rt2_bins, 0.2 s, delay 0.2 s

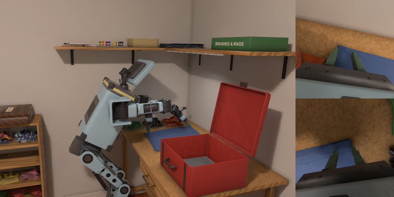R 358 104 38, 0 -1 -100, 7 100 -1, 42. L 780 197 36, 71 -1 -71, -1 -100 0, 42. Base. Camera -240 -1922 767, 27 94 -21, 96 -28 2

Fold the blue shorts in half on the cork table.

0 128 128 122 128 128 128 158 128 128 122 128 128 128 157 128 128 128
